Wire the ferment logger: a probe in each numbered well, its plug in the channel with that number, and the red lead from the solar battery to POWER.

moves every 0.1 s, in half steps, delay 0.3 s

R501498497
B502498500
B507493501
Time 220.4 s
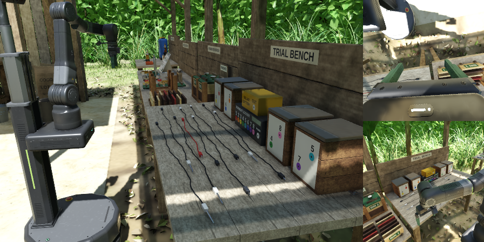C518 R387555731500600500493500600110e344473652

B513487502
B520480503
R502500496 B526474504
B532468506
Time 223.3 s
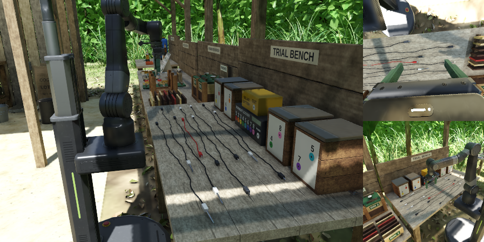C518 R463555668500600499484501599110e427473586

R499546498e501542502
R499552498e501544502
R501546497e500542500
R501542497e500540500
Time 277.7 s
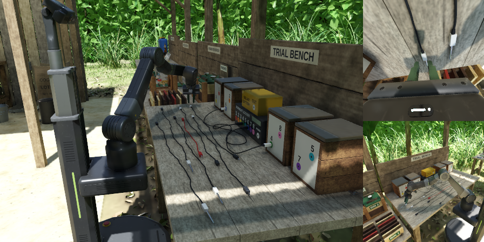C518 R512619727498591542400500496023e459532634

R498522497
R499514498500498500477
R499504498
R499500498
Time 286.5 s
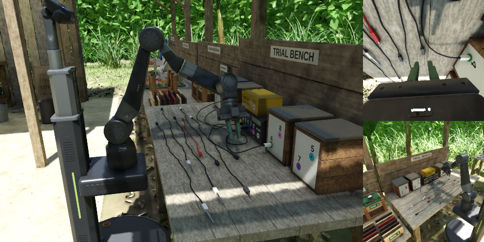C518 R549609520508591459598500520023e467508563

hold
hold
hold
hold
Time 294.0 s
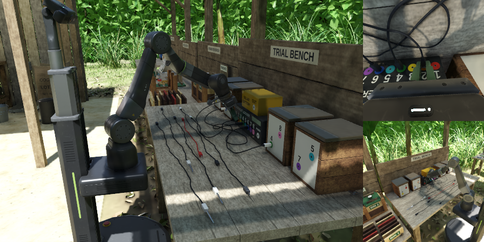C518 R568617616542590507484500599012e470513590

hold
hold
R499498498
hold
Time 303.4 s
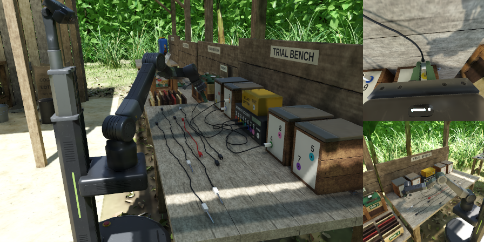C518 R538616717542591507483500599012e460540640

R502498499
R517498502
R534498503
R542498505
R545498506
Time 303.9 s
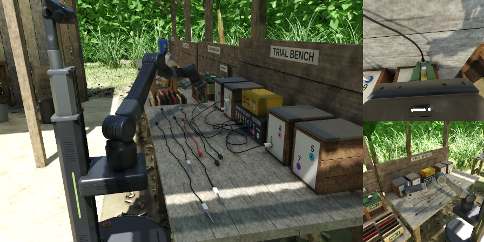C518 R538616717542591507483500599012e461540641

R547500505501500495500
R550502506
R542502505503500494500
R535502505502500492500
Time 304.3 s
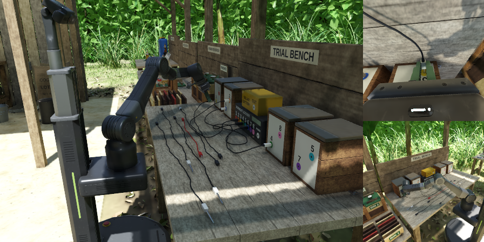C518 R544616718540591506483501599012e465546643

R527502503
R517502502
R506500499502500496500
R496498498502500499500
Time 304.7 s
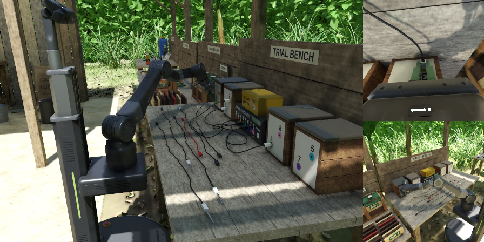C518 R550616719541591506484501599012e468551645

R494498497
hold
R495498496500500500500
hold
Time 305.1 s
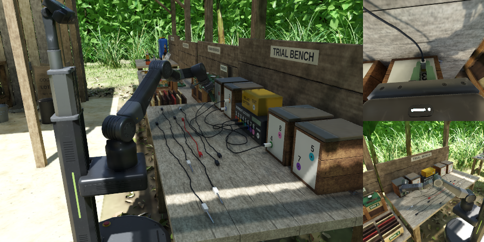C518 R550616719541591507484500599012e468550644

R498496497 B500500500
hold
hold
hold
R497496499500500500511
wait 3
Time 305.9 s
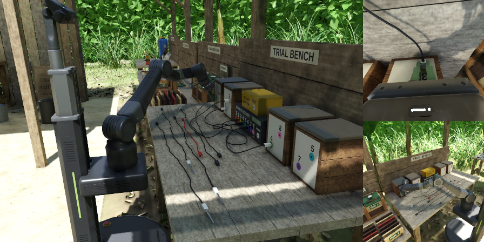C518 R550616719541591507484500599012e468550644

hold
R498498497
hold
R493492495
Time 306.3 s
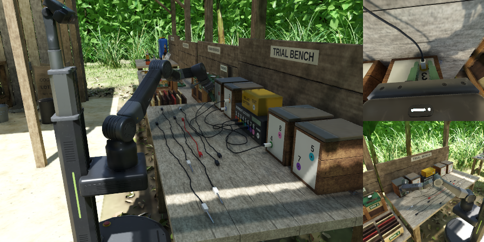C518 R550616719541591507484500599023e468550644

R484484496
R471466494
R462450490
R452444465500506500500
R447450436500512500500
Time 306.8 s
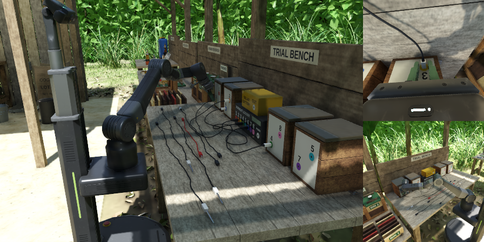C518 R549614719541591507484500599023e467548644

R450466406500518500500
R457488386500524500500
R469500375500526500500
R476502371500528500500
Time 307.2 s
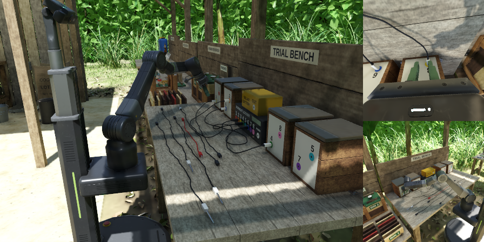C518 R539604712542591505488500599023e460535636

R482502369498528501500
R485502370498528501500
R489502370500530500500
R491502369500530500500
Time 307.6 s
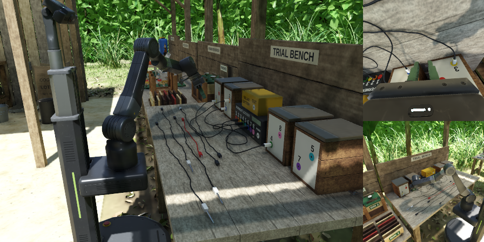C518 R533603689542591499504499600023e453519619

R493502370498528501500
R493502370498528501500
R493502370498528501500
R494502371500530500500
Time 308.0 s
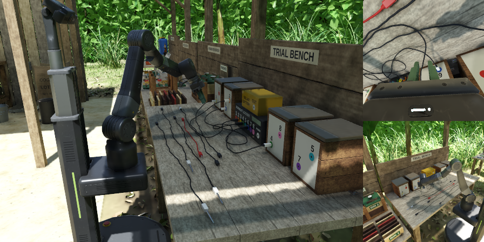C518 R530604657541591489528499596023e449510604

R494502371500530500500
R493502370498528501500
R493502370498528501500
R494502371500530500500
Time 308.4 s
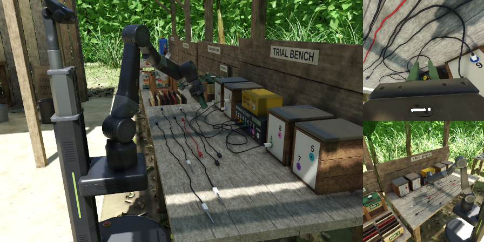C518 R529604629537591480548499588023e446504591

R494502371499530498500
R494502371497528499500
R496502370498528501500
R497502372500528500500
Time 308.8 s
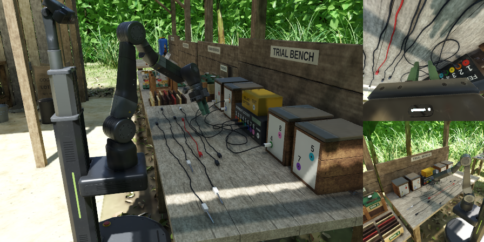C518 R528605601532591473566500575023e442501580

R499502371500530500500
R502502372497530499500
R504502372497528499500
R509502372498528501500
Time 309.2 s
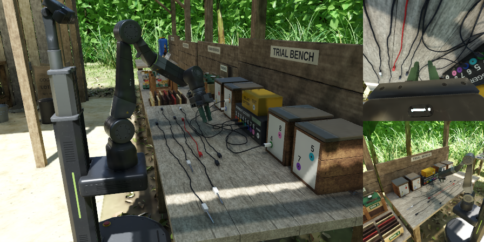C518 R527606573525591467580500559023e440500573

R518504376498528501500
R526506385497528499500
R525516407497522499500
R520528431497516499500
